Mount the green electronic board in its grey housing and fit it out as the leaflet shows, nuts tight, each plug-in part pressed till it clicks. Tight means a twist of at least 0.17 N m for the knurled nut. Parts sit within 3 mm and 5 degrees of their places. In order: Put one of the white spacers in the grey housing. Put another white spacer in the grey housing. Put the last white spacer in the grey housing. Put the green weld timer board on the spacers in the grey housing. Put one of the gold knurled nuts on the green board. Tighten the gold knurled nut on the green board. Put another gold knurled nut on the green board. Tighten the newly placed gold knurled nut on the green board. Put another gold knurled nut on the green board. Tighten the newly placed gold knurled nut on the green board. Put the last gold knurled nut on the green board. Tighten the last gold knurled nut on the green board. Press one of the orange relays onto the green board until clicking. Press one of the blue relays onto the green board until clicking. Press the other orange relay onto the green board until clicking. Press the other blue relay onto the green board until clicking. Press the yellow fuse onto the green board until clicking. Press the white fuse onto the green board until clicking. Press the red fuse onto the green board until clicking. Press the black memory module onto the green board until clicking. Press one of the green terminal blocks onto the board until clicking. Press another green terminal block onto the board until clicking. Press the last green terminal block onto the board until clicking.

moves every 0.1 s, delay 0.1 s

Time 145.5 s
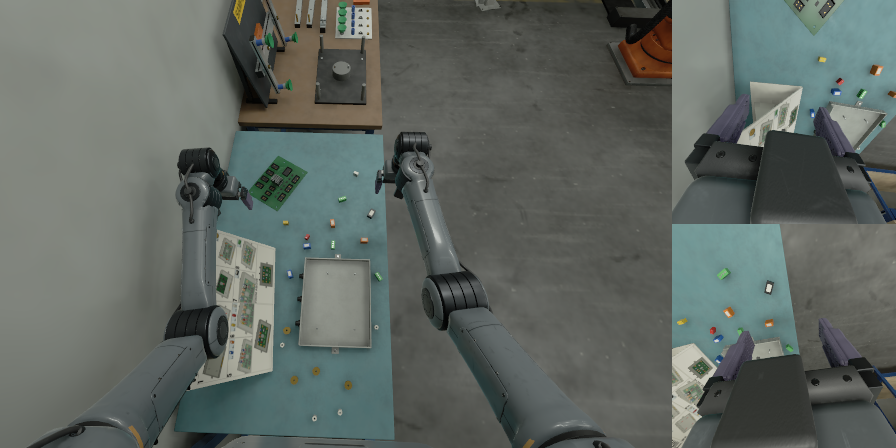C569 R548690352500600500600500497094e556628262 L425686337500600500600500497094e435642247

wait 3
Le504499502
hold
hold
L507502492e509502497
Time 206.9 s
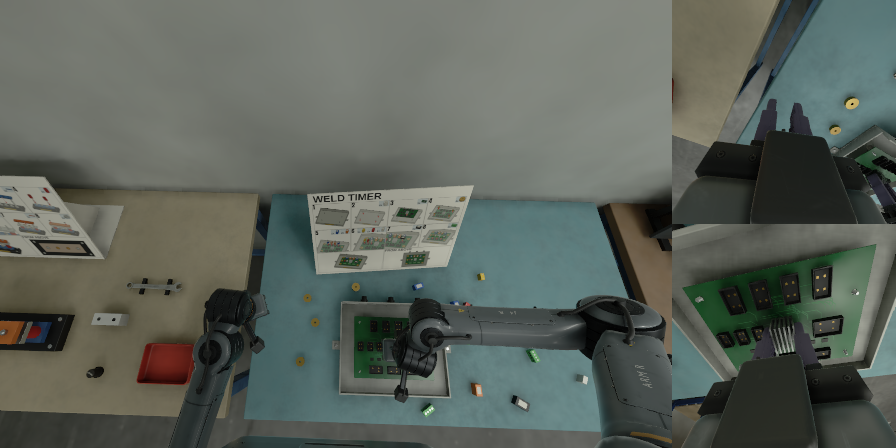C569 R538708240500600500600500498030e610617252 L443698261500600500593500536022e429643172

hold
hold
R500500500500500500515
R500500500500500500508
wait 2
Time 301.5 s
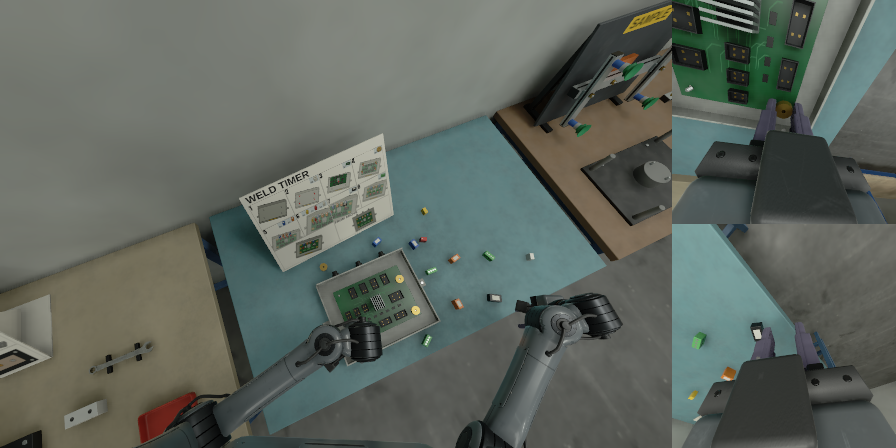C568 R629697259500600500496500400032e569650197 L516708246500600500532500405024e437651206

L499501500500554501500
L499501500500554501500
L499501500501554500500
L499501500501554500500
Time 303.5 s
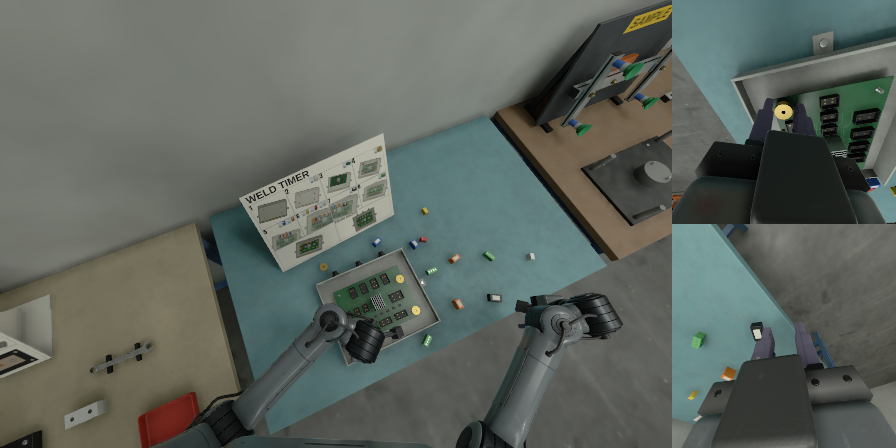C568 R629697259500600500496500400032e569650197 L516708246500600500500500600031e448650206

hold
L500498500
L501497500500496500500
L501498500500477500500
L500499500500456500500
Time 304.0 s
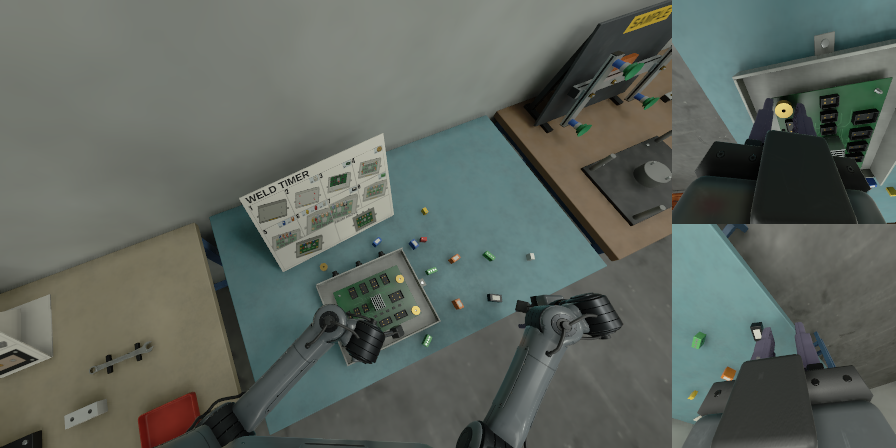C568 R629697259500600500496500400032e569650197 L516707246500600500493500600031e449650205

L499500500501447500500
L499500500501446500500
L500500500500446499500
L501500500500446499500
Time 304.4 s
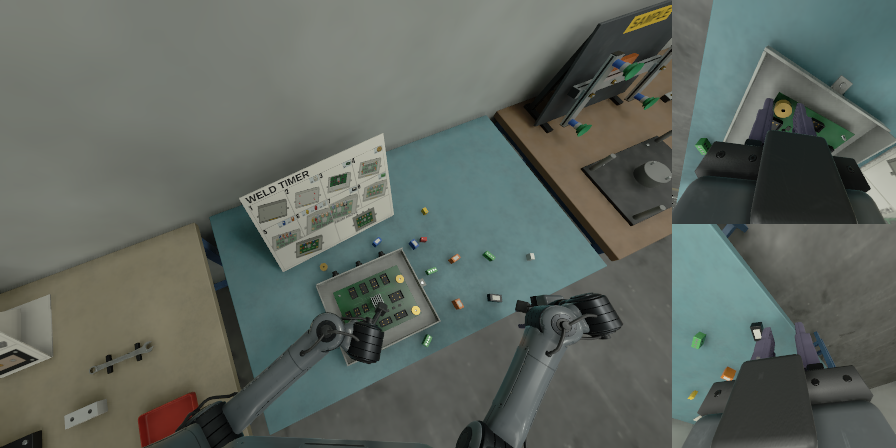C568 R629697259500600500496500400032e569650197 L516707246500600500423500564031e443651205

L500500500500446500500
L500500500500446500500
L500500499500446500500
L500500500500446500500
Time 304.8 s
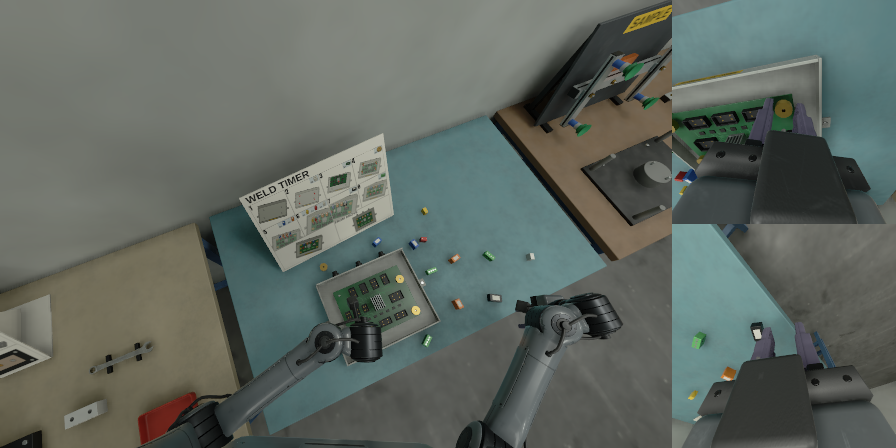C568 R629697259500600500496500400032e569650197 L516707246500600500401500486031e438651206

L500500500500447500500
L500500500500446500500
L500500500500446500500
L500500500500446500500
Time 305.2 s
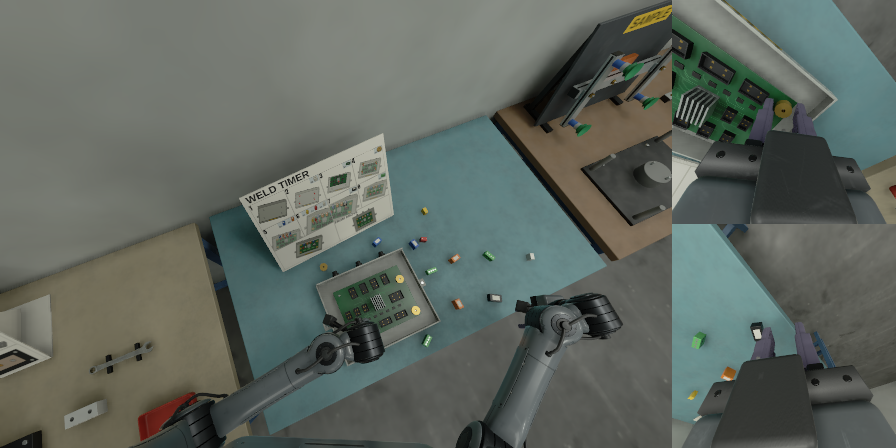C568 R629697259500600500496500400032e569650197 L516707246500600500435500424031e435651207

L500500500500446500500
L500500500500446500500
L500500501500446500500
L500500501500446500500
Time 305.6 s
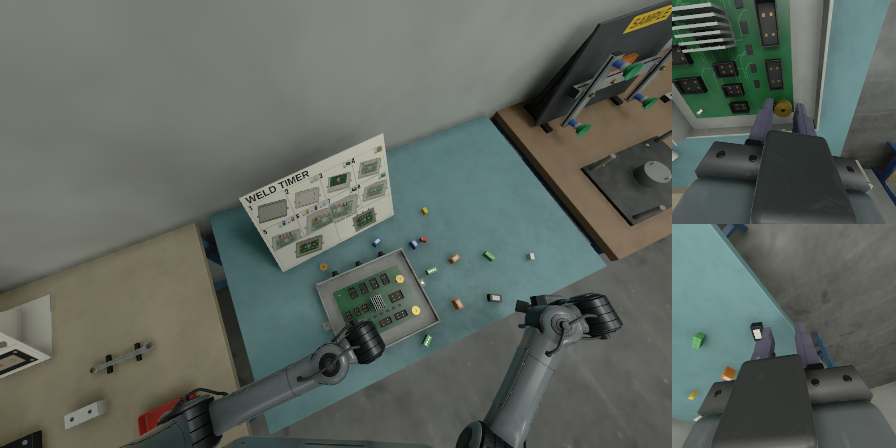C568 R629697259500600500496500400032e569650197 L516707246500600500523500403031e433651209

L500500500500447501500
L500500499500447501500e503500513
L500500500500446500500
L500500500500446500500
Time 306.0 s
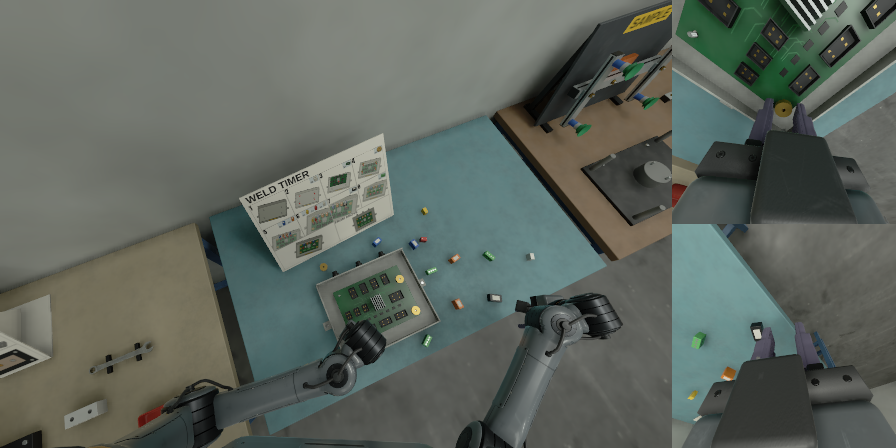C568 R629697259500600500496500400032e569650197 L516707246500600500587500451031e434651213

L500500500500446500500
L500500500500446500500
L500500500500446500500
L500500500500446500500
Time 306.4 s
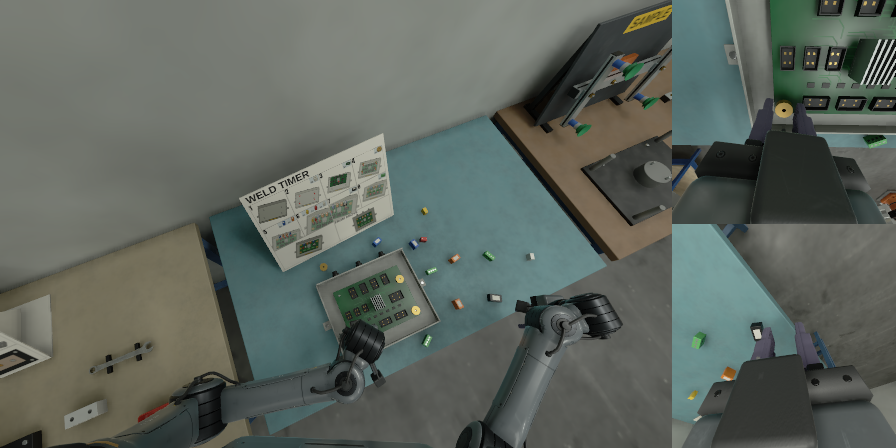C568 R629697259500600500496500400032e569650197 L516707246500600500595500533031e436651217

L500500500500446500500
L500500500500447500500
L501500500500447500500e503499505
L500500500500446501500e500500501
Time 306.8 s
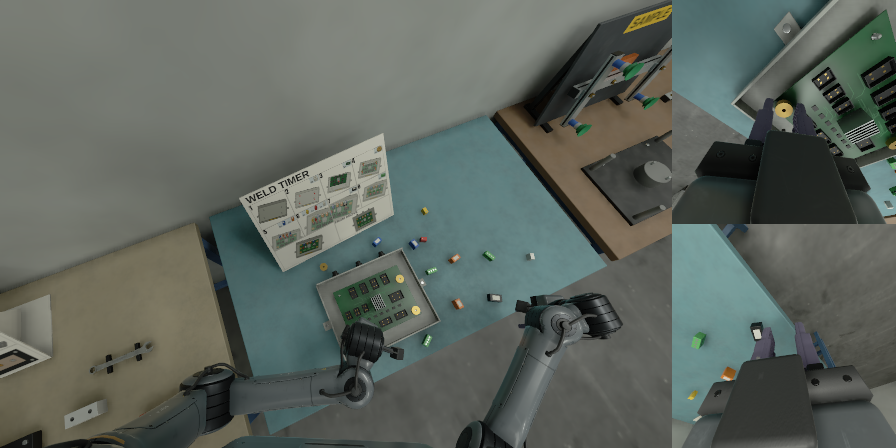C568 R629697259500600500496500400032e569650197 L516707246501600500540500592031e440650221

L499501500500446500500e499500500
L500501501500450500500e500500498
L500501500500468500500
hold
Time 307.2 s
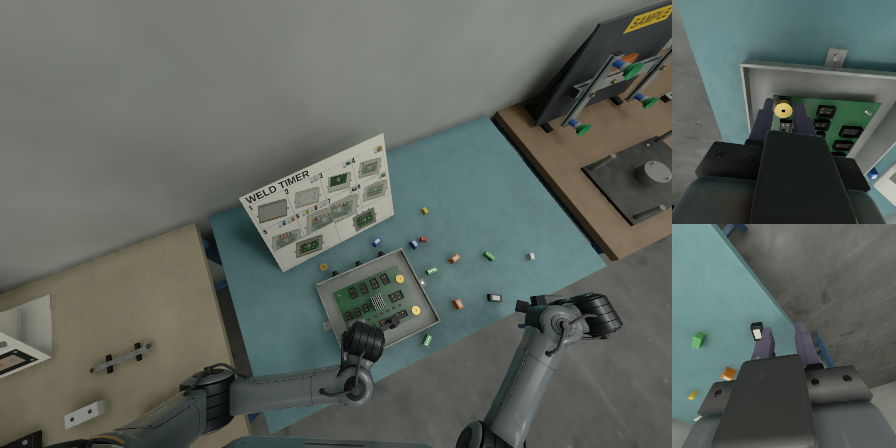C568 R629697259500600500496500400032e569650197 L516707246500600500471500596031e440650221

hold
hold
L500500500500500500482
hold
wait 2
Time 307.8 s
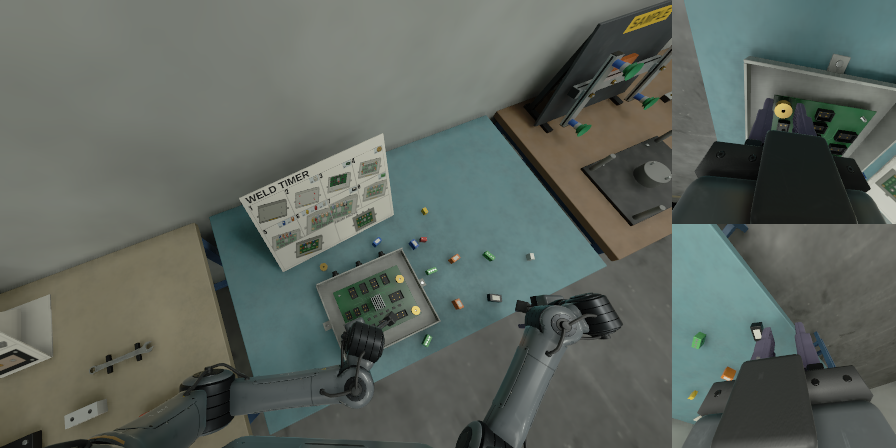C568 R629697259500600500496500400032e569650197 L516708246500600500462500592027e440650221

hold
hold
L500500500500513500500
L500500500500535500500
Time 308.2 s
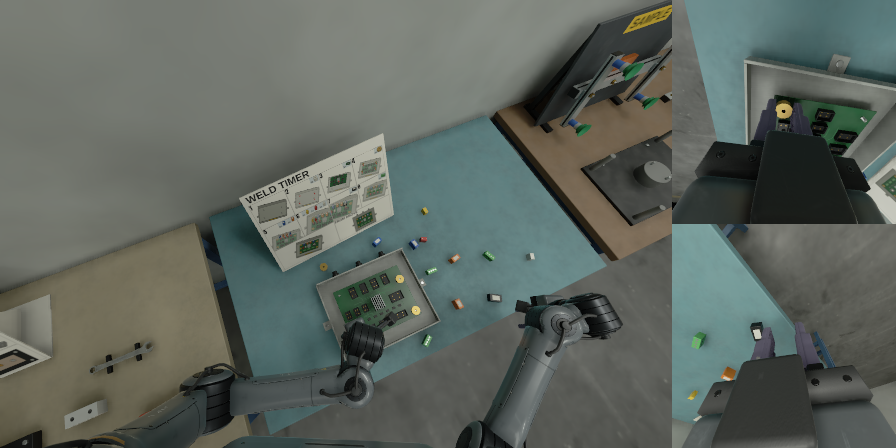C568 R629697259500600500496500400032e569650197 L516708246500600500464500593023e440650221

L500500500500549500500
L500500500500553500500
L500500500500555500500
L500500500500555500500
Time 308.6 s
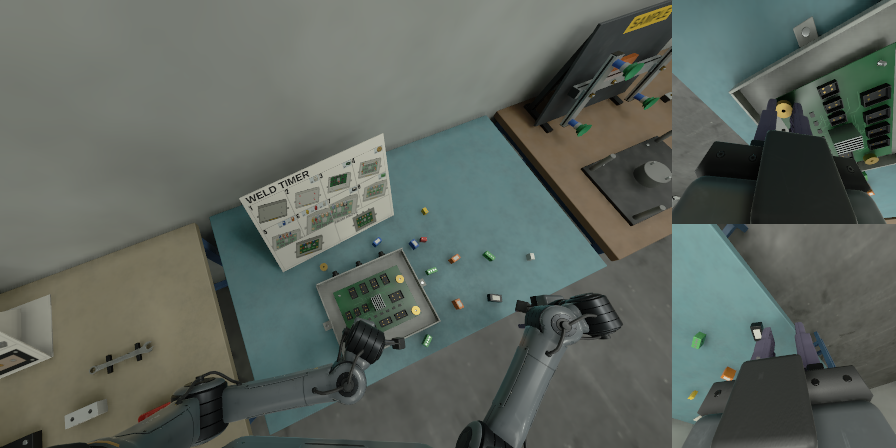C568 R629697259500600500496500400032e569650197 L516708246500600500536500593022e437651217

L500500500500554500500
L500500500500554500500
L500500500500554500500
L500500500500553500500
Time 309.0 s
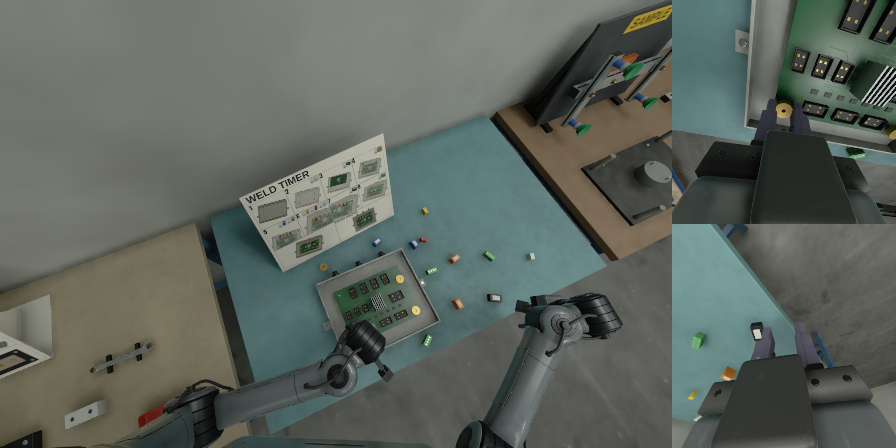C568 R629697259500600500496500400032e569650197 L516708246500600500594500535022e434651213

L500500500500553500500
L500500500500554500500
L500500500500554500500
L500500500500554500500
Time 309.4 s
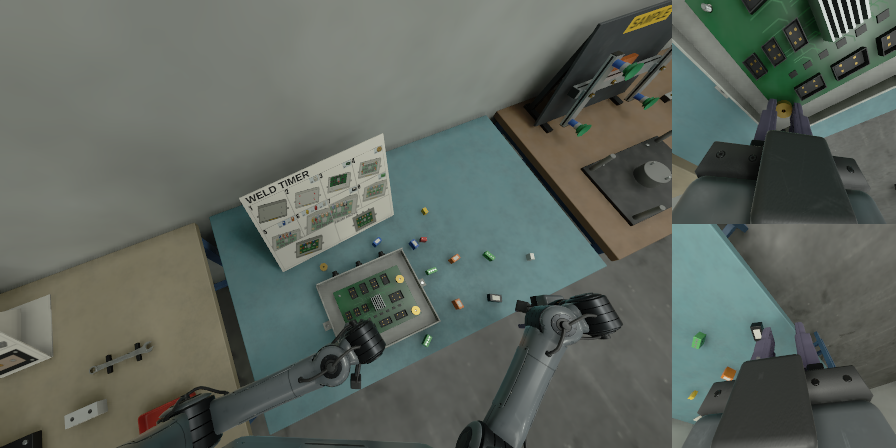C568 R629697259500600500496500400032e569650197 L516708246500600500589500454022e433651210

L500500500500554500500
L500500500500554500500
L500500500500554500500
L500500500500554500500
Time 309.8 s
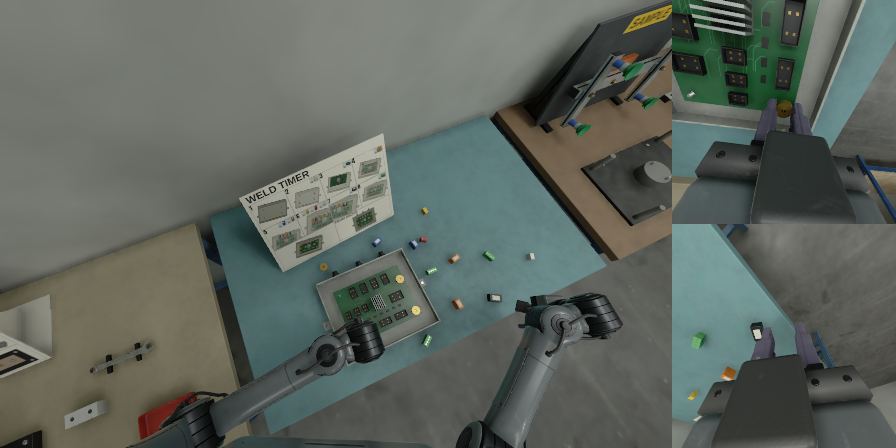C568 R629697259500600500496500400032e569650197 L516708246500600500526500403022e435651207

L500500500500554500500
L500500500500554500500
L500500500500554500500
L500500500500554500500
